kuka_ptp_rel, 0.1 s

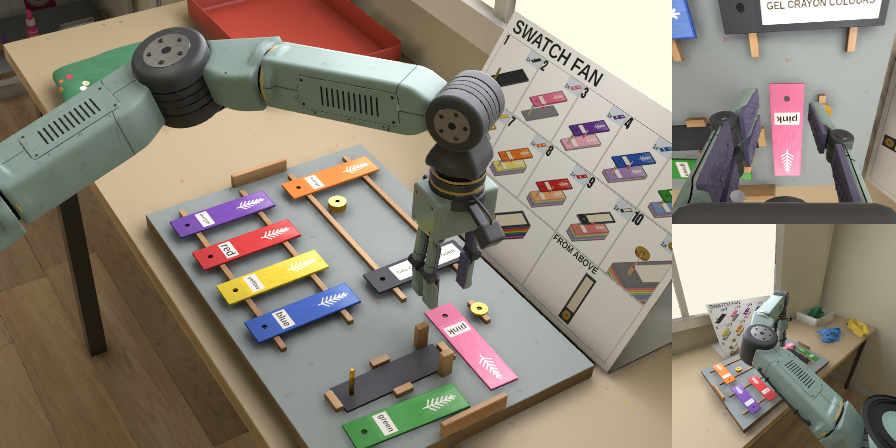R joints 3 108 90 71 73 96 34, 693 -387 84, -1 0 -100, 95 -31 -1, 44. Torso joints 553. Base. Camera -49 -916 903, 56 54 -63, 70 -71 1

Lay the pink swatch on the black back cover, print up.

PTP_REL {A1 0.12, A2 -0.46, A3 0.38, A4 -0.09, A5 0.25, A6 -0.35, A7 -0.31}
